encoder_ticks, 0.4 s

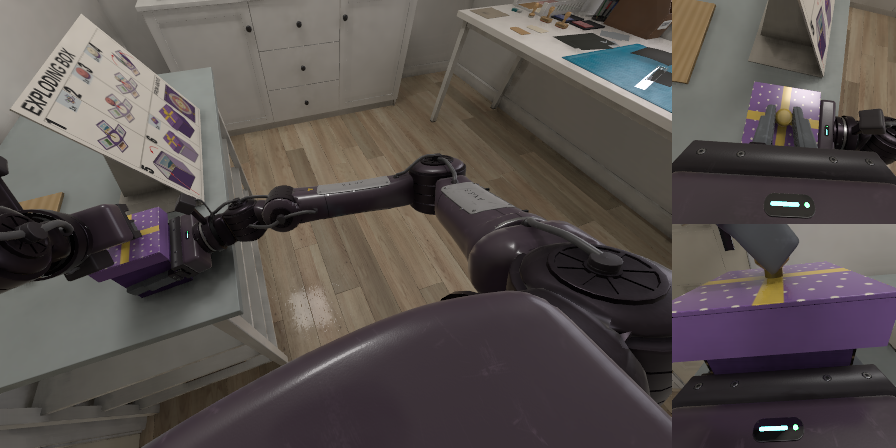R joints 62 27 -86 97 -8 12 -119, 462 195 40, 8 99 -14, 100 -8 0, 89. L joints 138 51 -114 140 -74 -12 -3, 459 168 136, 67 -1 -74, -1 -100 1, 20. Torso joints 555. Base. Camera 119 -33 456, 51 -27 -82, -46 -89 0
2752,2354,1065,3157,1952,2180,698,89,3622,2625,753,3641,1207,1914,2012,20,555,0,0,2048

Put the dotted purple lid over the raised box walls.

2751,2354,1065,3156,1954,2181,695,84,3598,2625,739,3648,1217,1877,2014,14,555,0,0,2048
